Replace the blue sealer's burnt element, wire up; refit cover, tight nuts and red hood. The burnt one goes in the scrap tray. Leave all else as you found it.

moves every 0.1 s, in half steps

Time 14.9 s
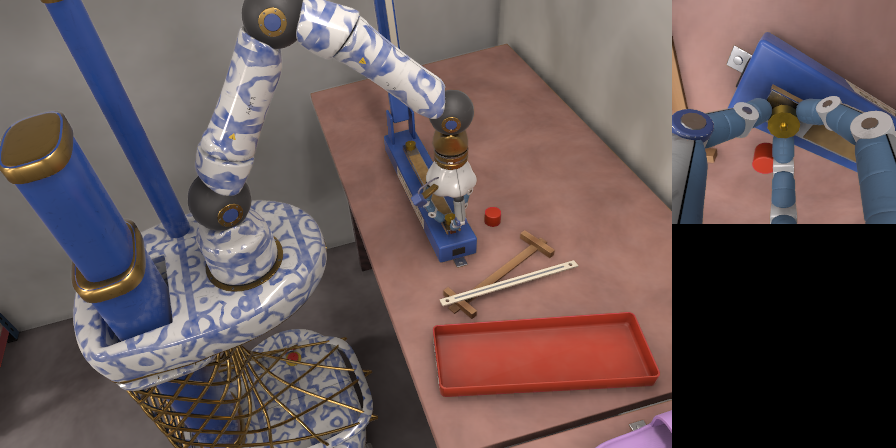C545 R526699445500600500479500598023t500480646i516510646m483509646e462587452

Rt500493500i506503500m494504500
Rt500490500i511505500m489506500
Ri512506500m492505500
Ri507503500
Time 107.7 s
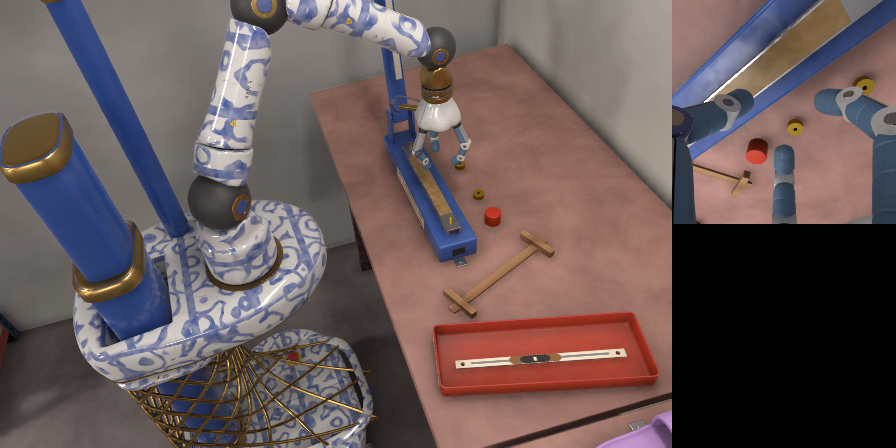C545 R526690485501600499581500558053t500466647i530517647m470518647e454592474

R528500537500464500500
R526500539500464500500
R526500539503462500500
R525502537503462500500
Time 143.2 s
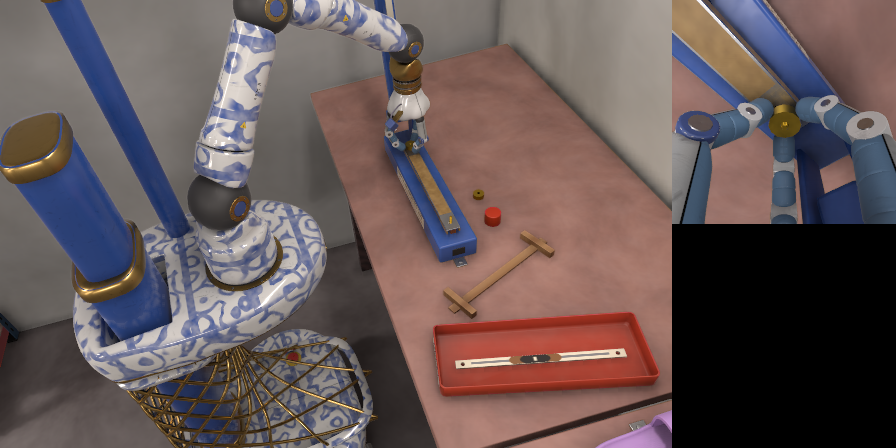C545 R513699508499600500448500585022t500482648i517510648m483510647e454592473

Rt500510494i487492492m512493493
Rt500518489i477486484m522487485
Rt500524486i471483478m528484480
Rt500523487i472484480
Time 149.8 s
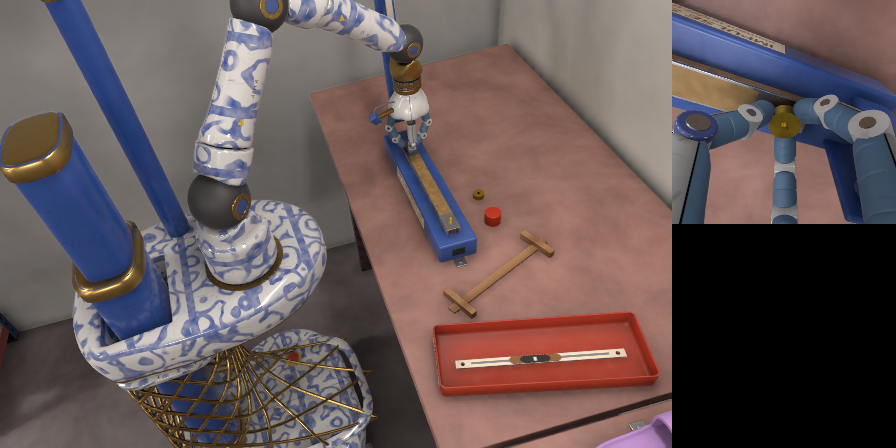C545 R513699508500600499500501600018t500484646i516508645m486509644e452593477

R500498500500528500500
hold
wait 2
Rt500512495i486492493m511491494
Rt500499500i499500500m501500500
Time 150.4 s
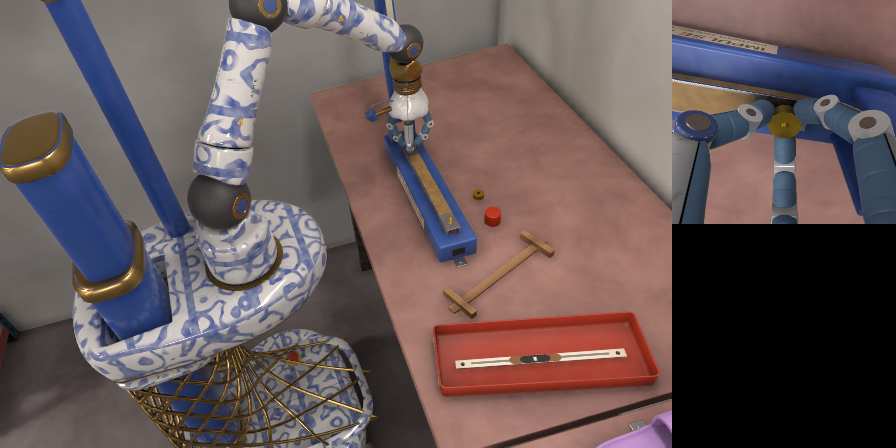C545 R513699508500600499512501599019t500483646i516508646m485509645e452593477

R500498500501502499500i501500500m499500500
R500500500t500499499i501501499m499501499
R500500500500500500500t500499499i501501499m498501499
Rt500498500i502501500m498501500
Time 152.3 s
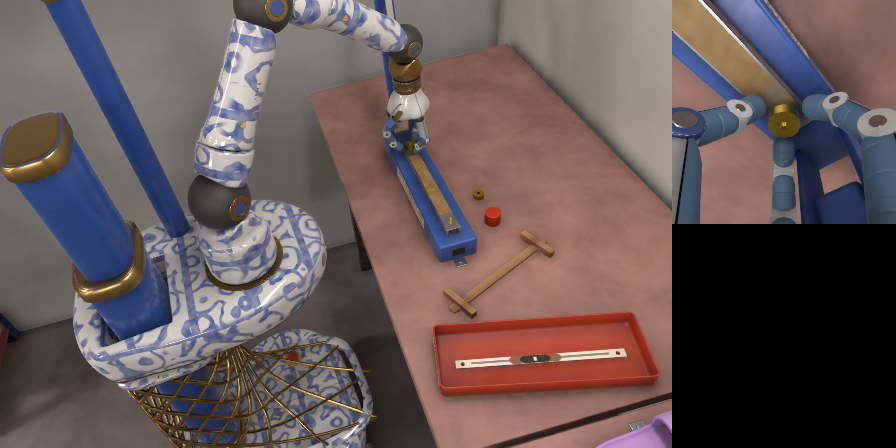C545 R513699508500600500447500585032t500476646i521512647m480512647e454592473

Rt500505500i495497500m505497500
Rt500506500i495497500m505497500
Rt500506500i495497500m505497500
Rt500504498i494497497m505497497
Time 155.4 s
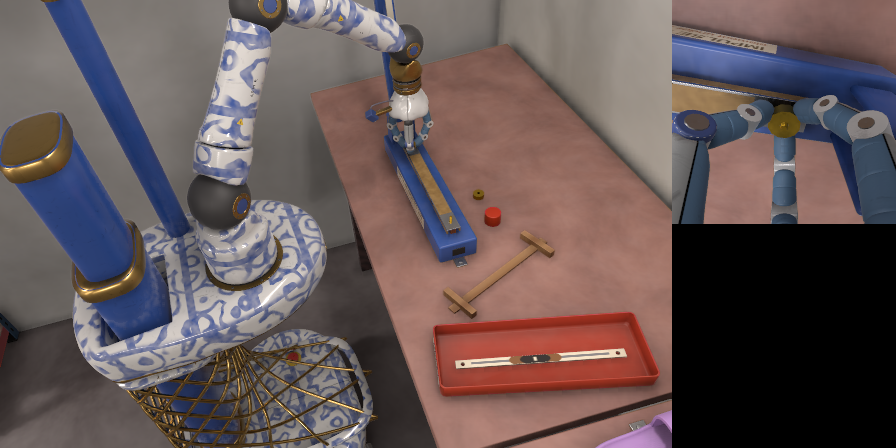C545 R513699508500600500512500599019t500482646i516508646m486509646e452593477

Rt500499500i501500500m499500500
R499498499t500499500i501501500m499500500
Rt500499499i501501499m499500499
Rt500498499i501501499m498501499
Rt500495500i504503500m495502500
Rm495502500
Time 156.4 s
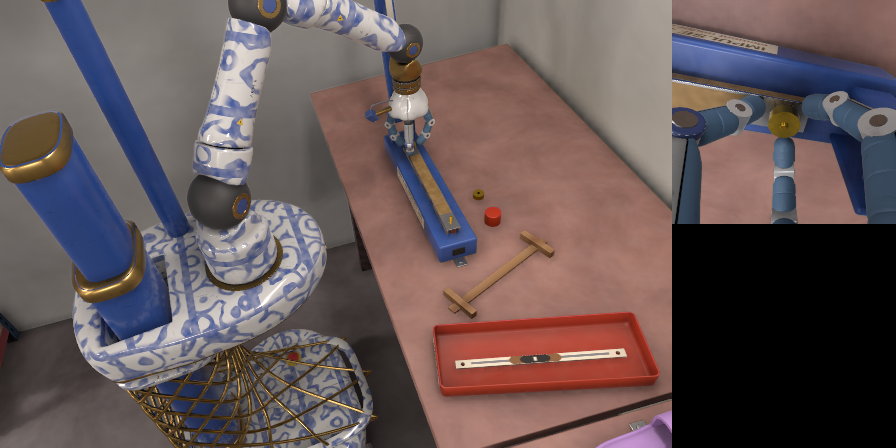C545 R513699508500600500507500600034t500475646i522512646m479513646e452593477

R500498500500418500500e509498486
R500498500500410500500
R499500501500428500500
R500500500501464501500
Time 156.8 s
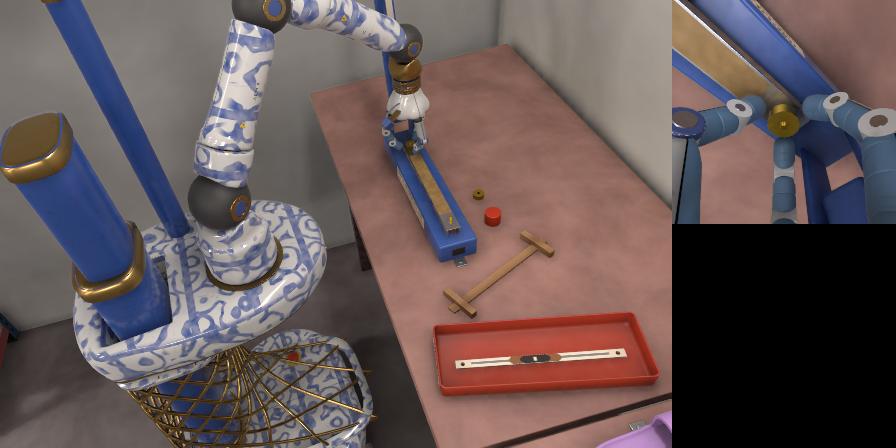C545 R513699508500600499451501587034t500475646i521512646m479513646e454592474

hold
hold
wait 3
R500502500
hold
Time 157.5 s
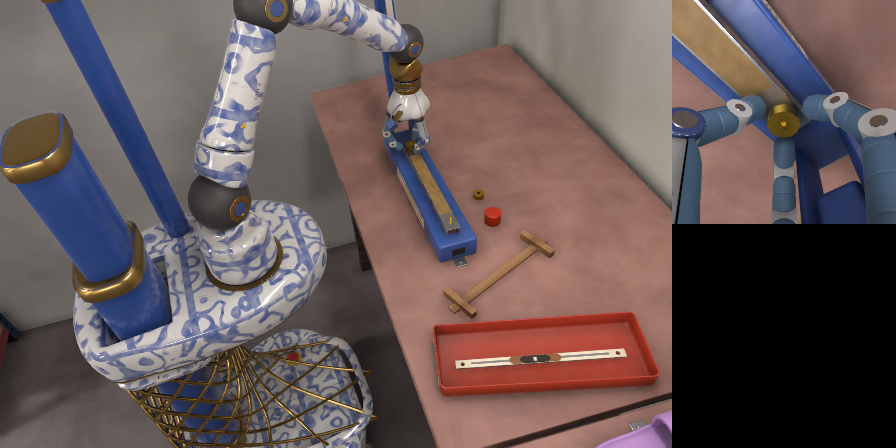C545 R513699508499600500447500585034t500475646i521512646m479513646e454592473

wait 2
Rt500502500i498499500m501499500
Rt500504500i496498500m503498500
hold
Rt500504500i496498500m503498500
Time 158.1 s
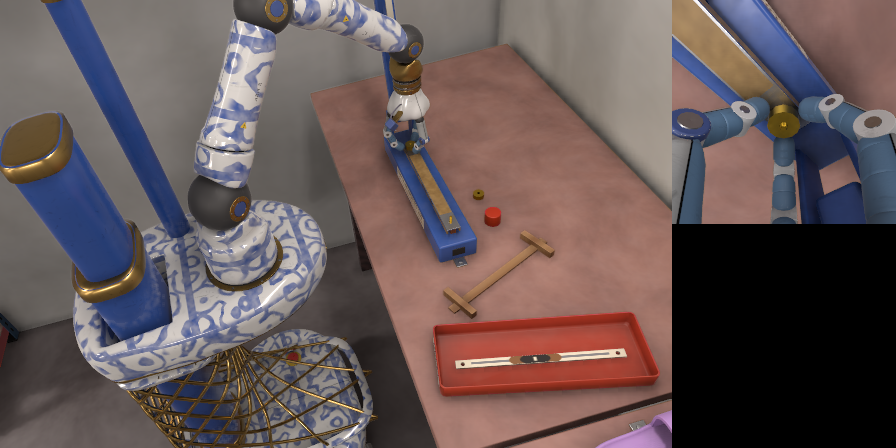C545 R513699508499600500447500585027t500479646i518511646m481511646e454592473

Rt500504500i496497500m503498500
Rt500504500i496497500m503498500
R500500500t500499500i500499500m503498500
Rt500501500i499499499m499500500
Rt500509496i488493494m510494495
Rt500518491i477487486m520489488
Rt500524487i471483479m527485481
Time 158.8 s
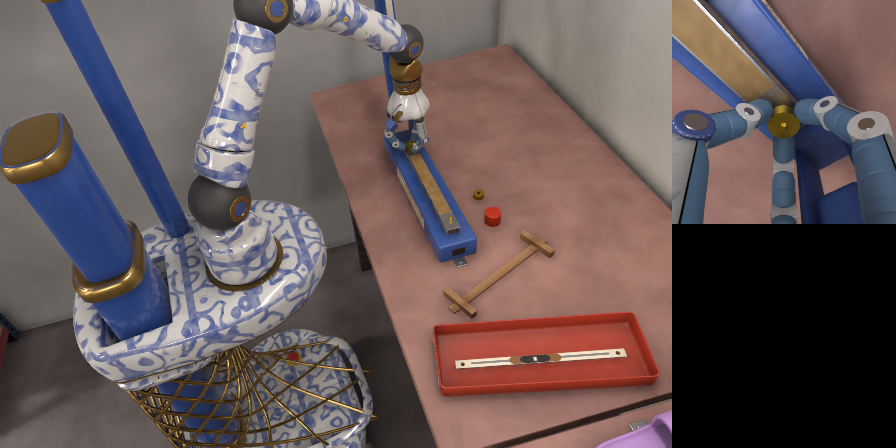C545 R513699508499600500448500585019t500482646i515509646m484509645e454592473

Rt500522488i472484480
Rm526485482
hold
R500498500501502499500
R500498500501516499500
R501498501500530500500
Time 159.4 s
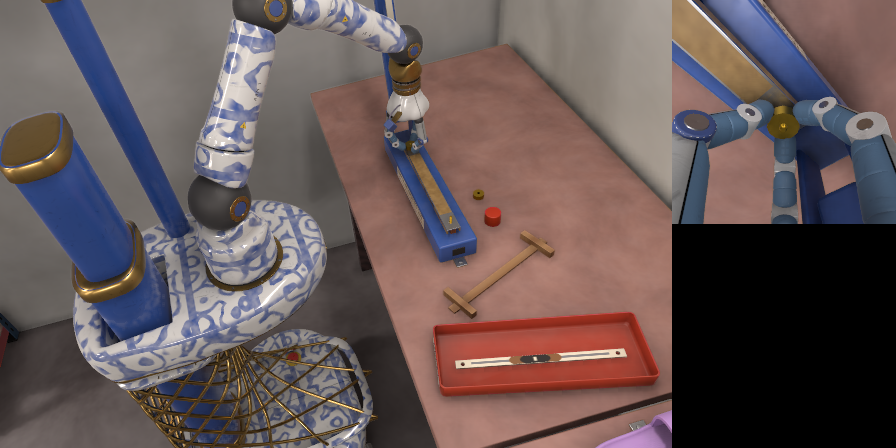C545 R513699508500600500452500587018t500483646i514508646m485510645e454592473

R503498500500534500500
R501498499500536500500t500522488m524483483
R500498500500536500500
R500500500500536500500
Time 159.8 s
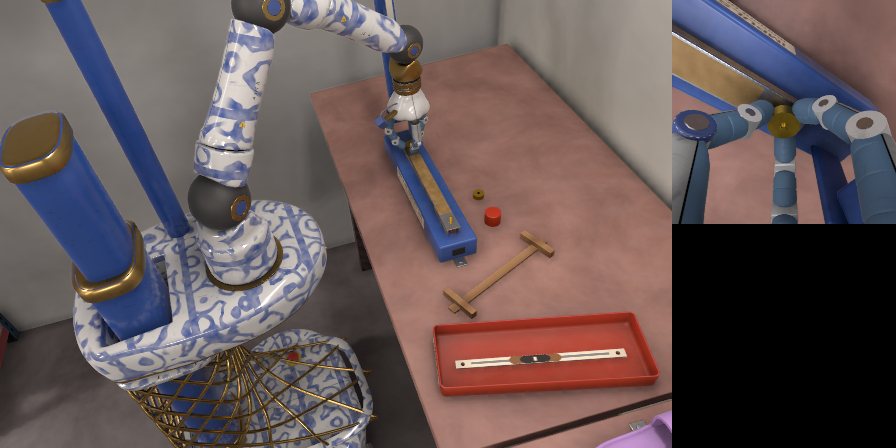C545 R513699508500600500476500597018t500483646i515507646m486509645e453592475

R500498500500536500500e491502514
R500498500500538500500
R500498500500536500500
R501498499500534500500
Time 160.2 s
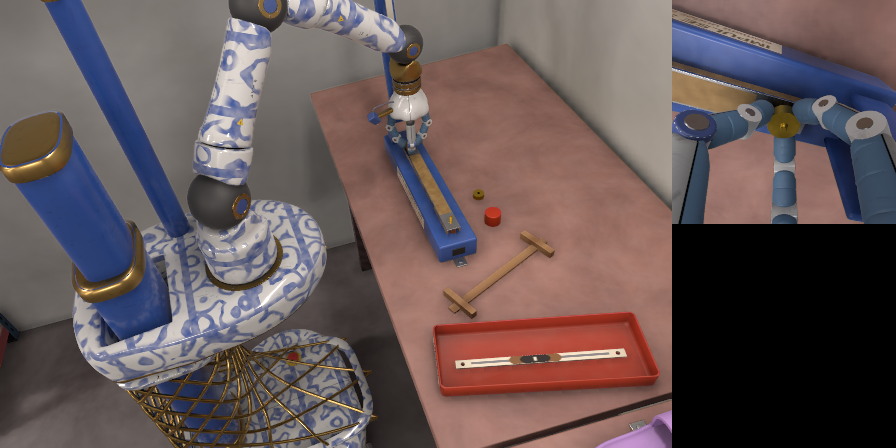C545 R513699508500600500503500600018t500483646i515507646m486509645e452593477

R500498500500522500500
hold
hold
hold
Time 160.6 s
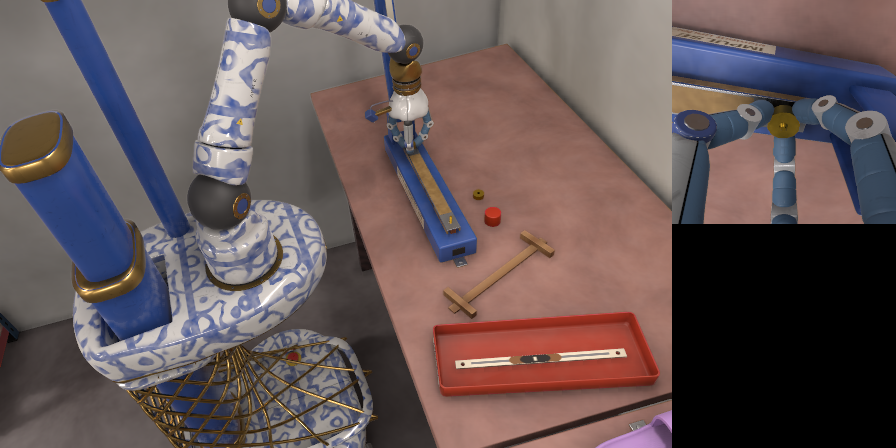C545 R513699508500600500513500599018t500483646i515507646m486509645e451593478

Ri472487481m523483483
hold
hold
Rt500519489i475487483m521485485
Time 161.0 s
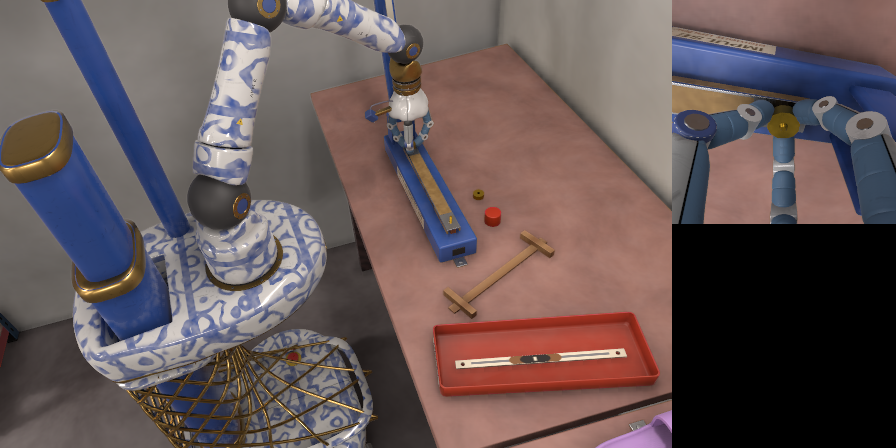C545 R513699508500600500513500599018t500483646i514508646m485508645e451593478

Rt500515492i480490488m516488490
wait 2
Rt500508497i489495495m509494496
Rt500501500i499500500m501500500
Rt500499500i501500500m499500500
Rt500499499i501501499m499500499
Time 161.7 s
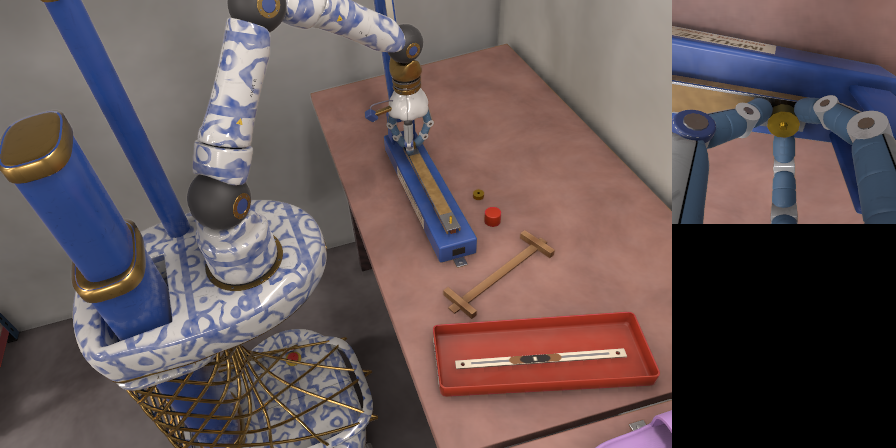C545 R513699508500600500513500599023t500480647i517509647m484510646e451593477

Rt500498499i501501499m499500499
Rt500498499i501501499m498501499
Rt500497500i503502500m497502500
hold
Rt500498501i503502501m498501501
Rt500498501m498501501
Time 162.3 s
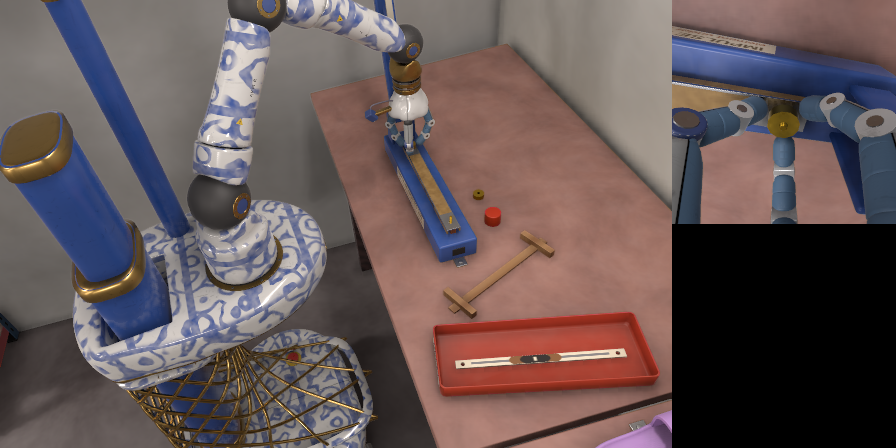C545 R513699508500600500513500599030t500477646i520511646m480511646e451593477

R500498500500480500500
R500498500500444500500i501501500
R501500499500418500500
R501500499500408500500
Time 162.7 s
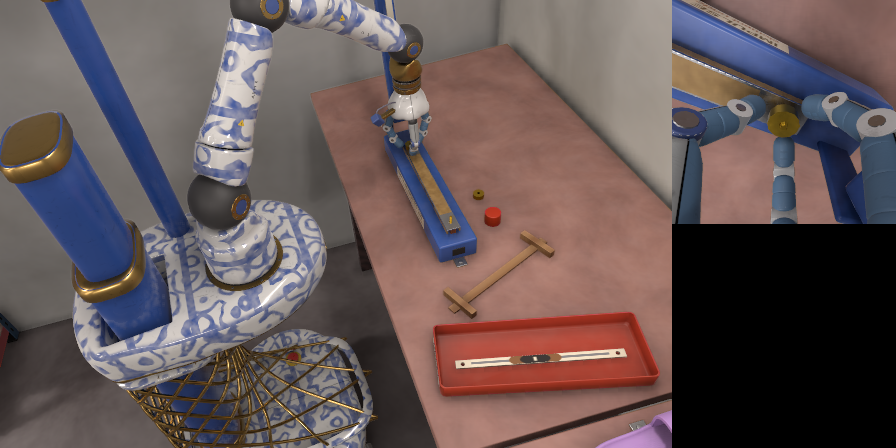C545 R513699508500600500478500598033t500476647i521512647m479512646e453592475

R500498500500428500500
R500498500500464500500
hold
hold
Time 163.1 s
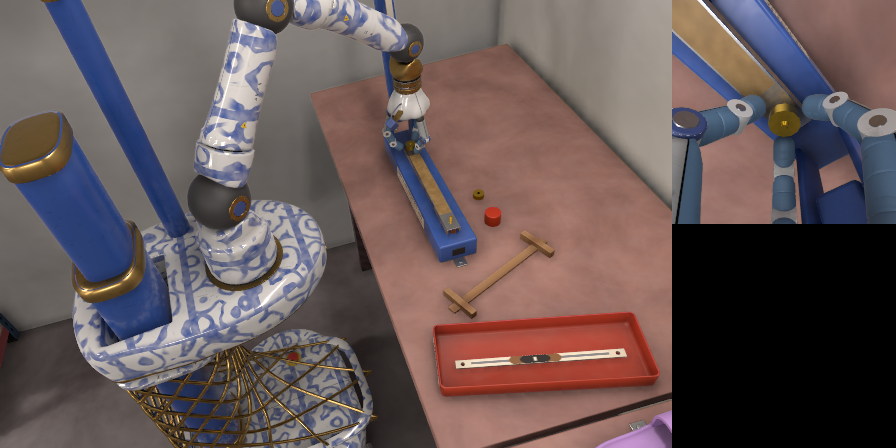C545 R513699508500600500447500585033t500476647i521512647m479512646e455592473

hold
hold
R499502499
hold
hold
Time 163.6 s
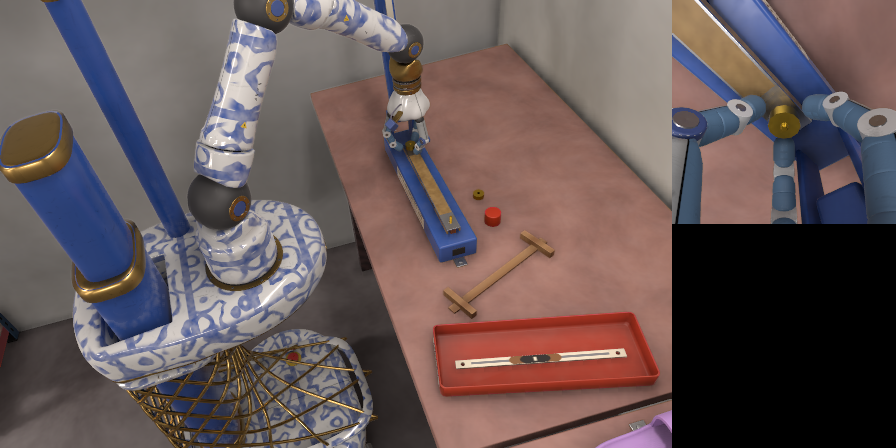C545 R513699508500600500447500585033t500476647i521512647m479512646e455592473

hold
Rt500505500i495498500m504498500
hold
Rt500505500i495497500m504498500
Rt500505500i495497500m504498500
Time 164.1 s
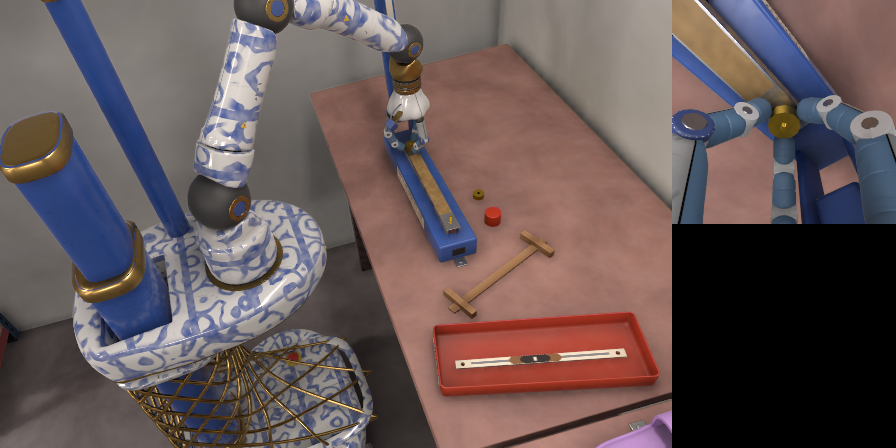C545 R513699508500600500447500585024t500481647i517510647m483510647e455592473

Rt500505500i496497500m504498500
Rt500504498i494496497m505497497
Rt500513493i482490489m517490490
Rt500522487i472484480m527484481
Rt500524485i470483477m529483478
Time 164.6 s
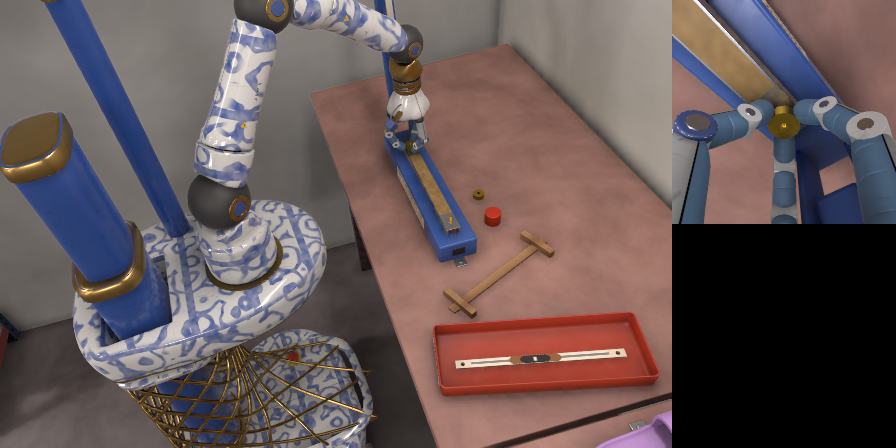C545 R513699508500600500447500585019t500483646i515508646m485509646e455592473

Rt500523486i471484478
Rm528483479
hold
R500498500500506500500
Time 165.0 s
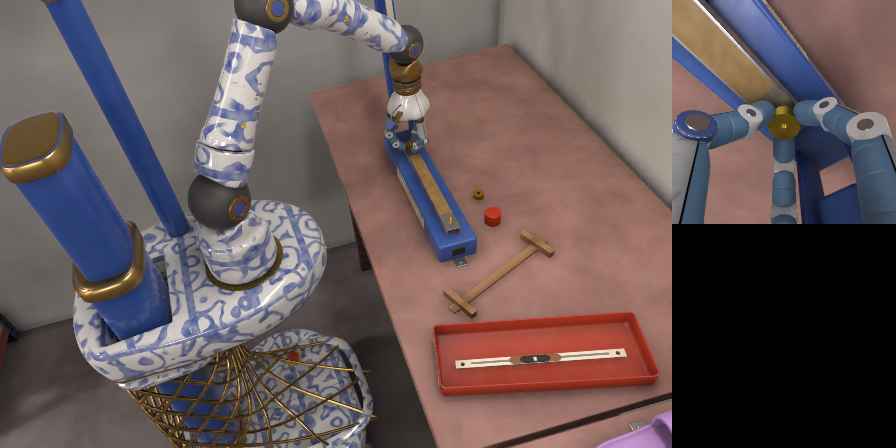C545 R513699508499600500447500585018t500484645i514509646m485509645e455592473

R500498500500516500500e491502508
R501498501500524500500
R501498501500526500500
R500498500501526499500
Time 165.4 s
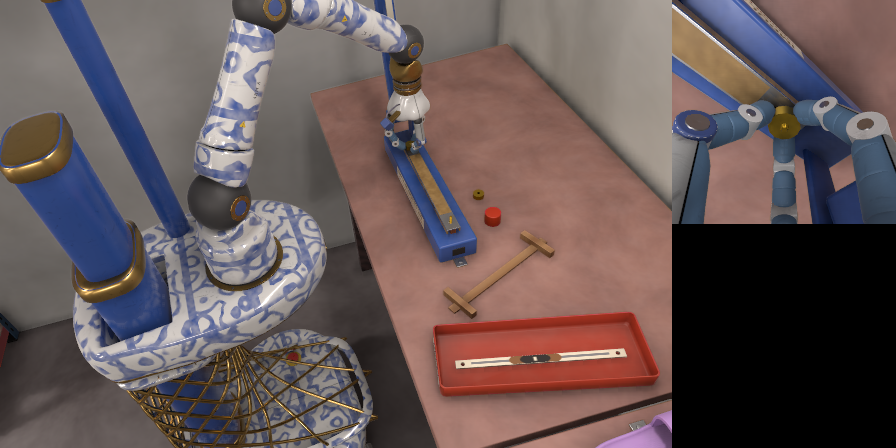C545 R513699508499600500461500592018t500484645i514509646m485509645e454592475

R500498500501526499500
R500498500500528500500
R501498501500528500500
R501498501500526500500
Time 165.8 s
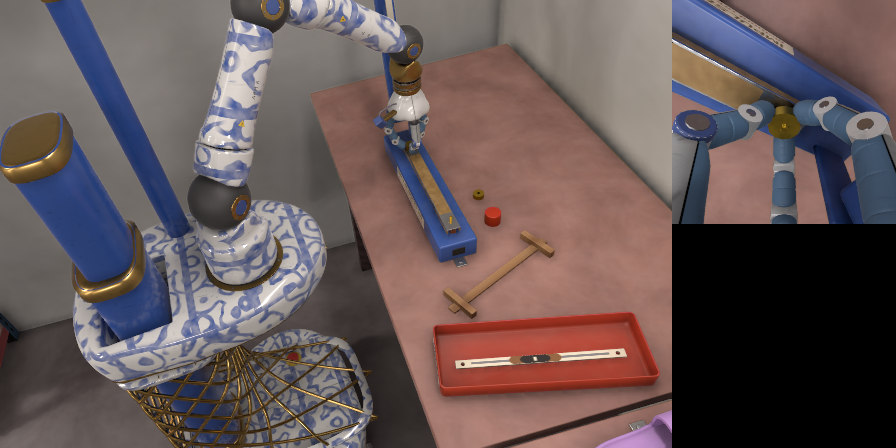C545 R513699508500600500480500598018t500484646i514508646m485509645e453592475

R500498500500526500500
R500498500500526500500
R500498500500526500500
R501498501500526500500
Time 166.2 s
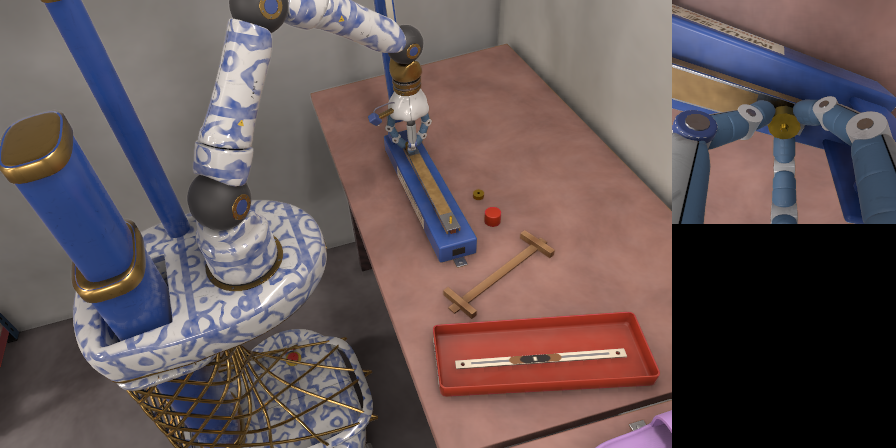C545 R513699508500600500499500600018t500484645i514508646m485509645e452593476

R501498501499526499500
R500498500499520499500
R500498500500510500500
hold
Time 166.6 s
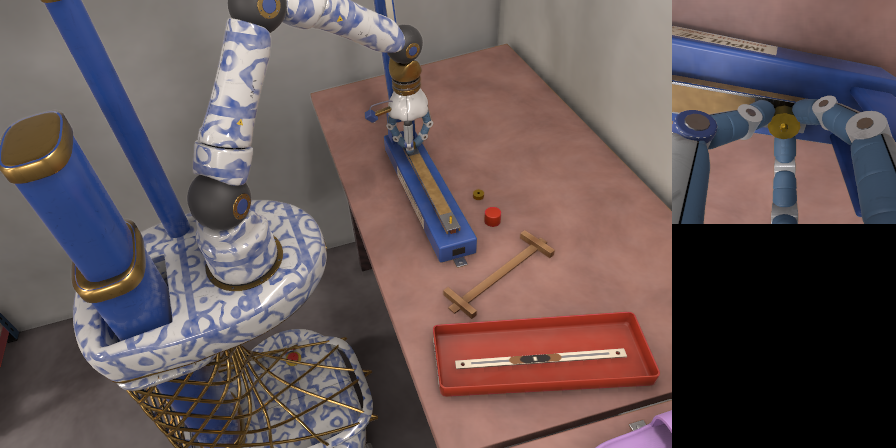C545 R513699508500600500512500599018t500483646i515508646m485510645e451593477

hold
Rt500512494i484492491m515490491
Rt500501500i499500500m501500500
Rt500499500i501500500m499500500
Rt500499500i501501500m499501500
Rt500499499i501501499m499501499
Rt500498499i501501499m498501499
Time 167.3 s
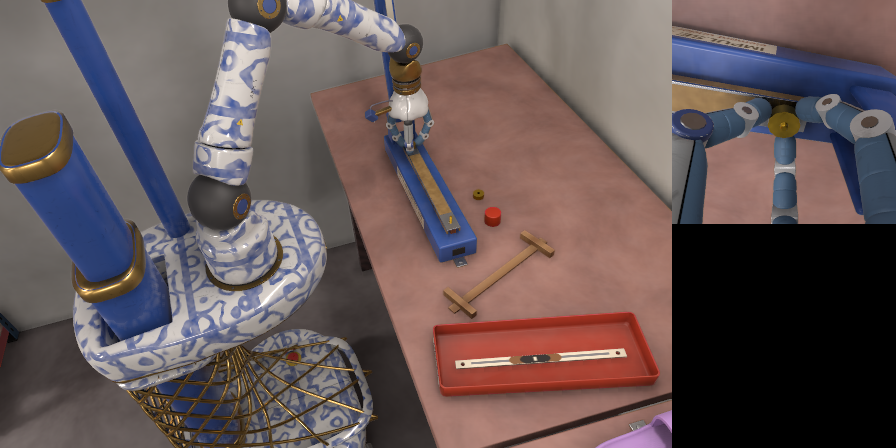C545 R513699508500600500513500599024t500480646i518509646m483511646e451593477

Rt500495500i504503500m496502500
R500500500
Rm497501501
hold
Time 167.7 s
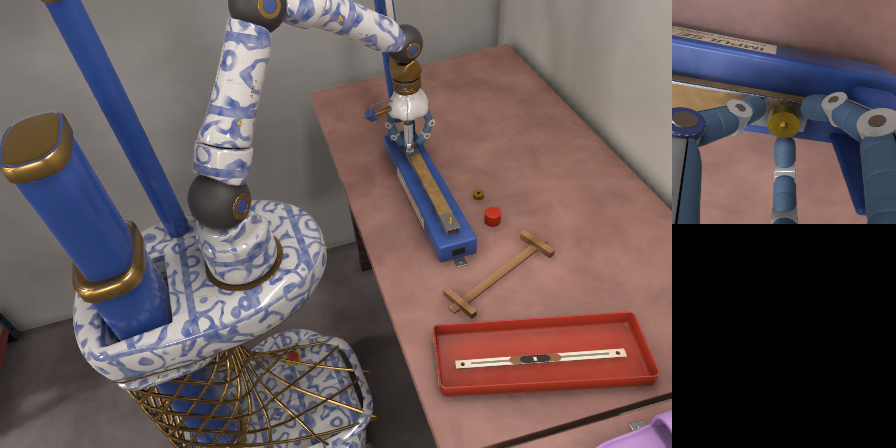C545 R513699508500600500513500599032t500476646i521512646m480513646e451593477

R500500500500480500500
R500500500500444500500i501501500
R500500500500418500500e510496487
R500500500500410500500
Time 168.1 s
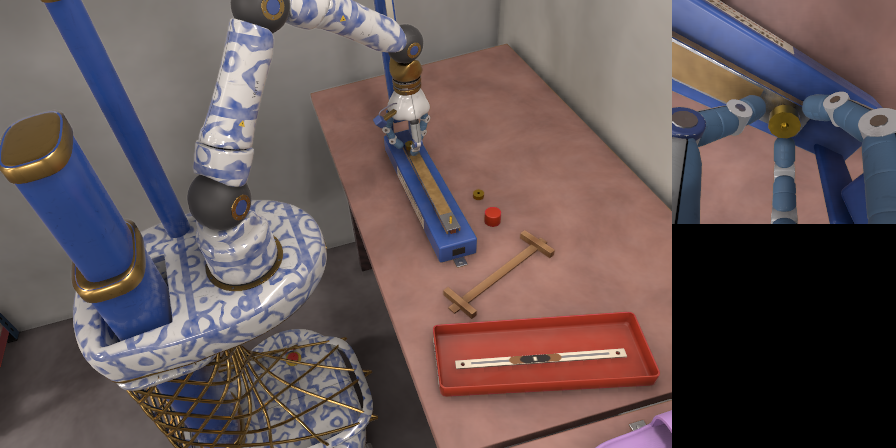C545 R513699508500600500470500595033t500476646i522512646m479513646e453592475

R500500500500428500500m499500500
R500500500500464500500
Rm501501500
hold
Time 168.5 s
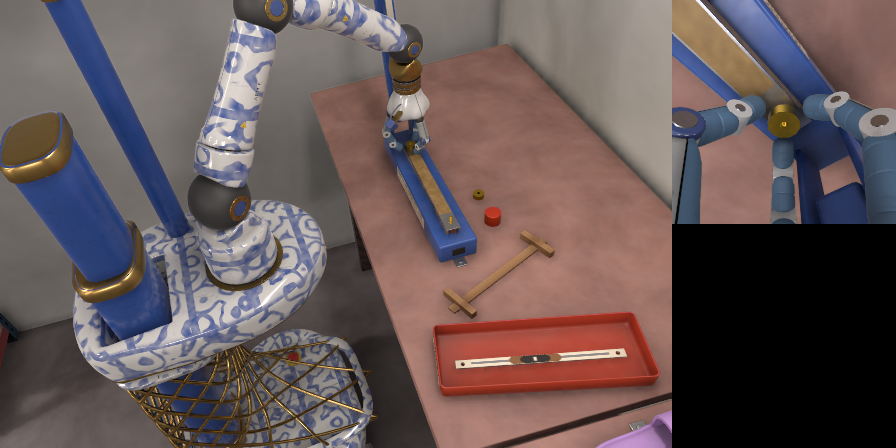C545 R513699508500600499447500585034t500476646i522513646m477512647e454592474

hold
Rt500504500i496498500m504498500
hold
Rt500504500i496498500m500500499
Rt500504500i496498500m500500499
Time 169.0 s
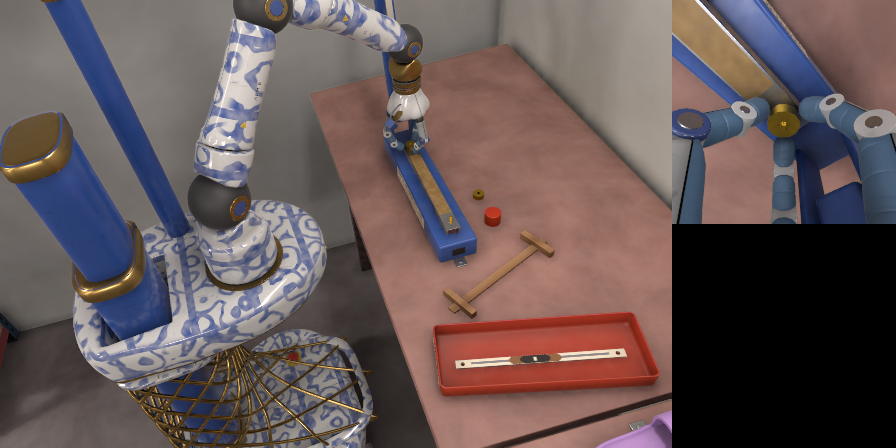C545 R513699508500600499448500585029t500479646i518511646m478513647e454592474

Rt500504500i496498500
Rt500504500i496498500
Rt500501500i499499500m502499500
R500500500t500509495i488492493m513492494
Rt500518490i477486484m525486486
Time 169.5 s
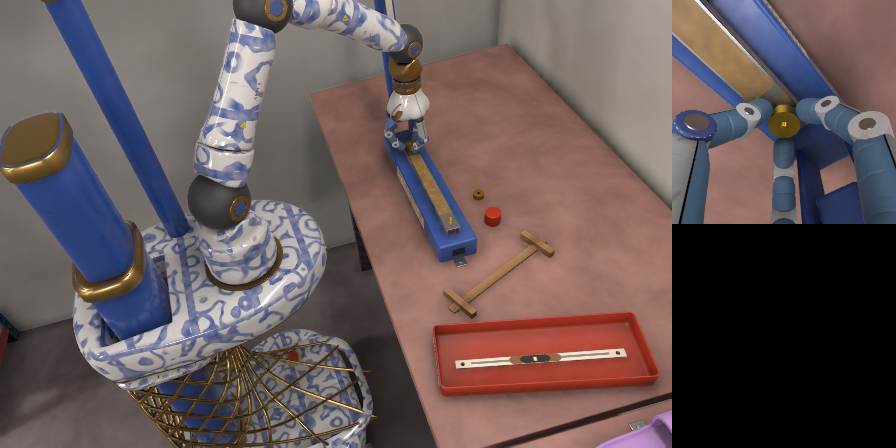C545 R513699508500600499448500585025t500482646i516509647m478513647e454592474

Rt500524485i470483477m532482479
Rt500520488i474485481m521488487
Rt500519490i475485483m518489489
Rt500520489i474484481m520488487
Rt500522487i472483479m522487485
R500498500501504499500
R500498500501510499500
